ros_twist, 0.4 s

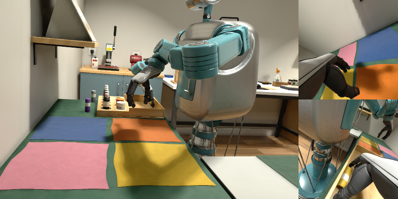R 242 -211 822, -31 1 -95, 4 100 0, 64, tips 15 -7 124, 15 100 125, 6 43 75. L 402 203 930, 0 0 -100, -82 -57 0, 60, tips 15 -10 124, 21 -85 125, 4 -84 125. Base. Camera 570 1006 1131, -24 -94 -22, -97 23 9

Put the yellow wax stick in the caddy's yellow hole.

right_twist: {linear: {x: -0.001, y: 0.000, z: -0.002}, angular: {x: 0.00, y: 0.00, z: 0.00}}
right_gripper: {position: 0.052}
right_thumb: {thumb_x: 0.001, thumb_y: 0.019, thumb_z: 0.000}
right_index: {index_x: 0.000, index_y: -0.025, index_z: 0.000}
right_middle: {middle_x: 0.000, middle_y: 0.000, middle_z: 0.000}
left_twist: {linear: {x: 0.000, y: 0.000, z: 0.000}, angular: {x: 0.00, y: 0.00, z: 0.00}}
left_gripper: {position: 0.060}
left_thumb: {thumb_x: 0.000, thumb_y: 0.000, thumb_z: 0.000}
left_index: {index_x: 0.000, index_y: 0.000, index_z: 0.000}
left_middle: {middle_x: 0.000, middle_y: 0.000, middle_z: 0.000}
cmd_vel: {linear: {x: 0.000, y: 0.000}, angular: {z: 0.000}}
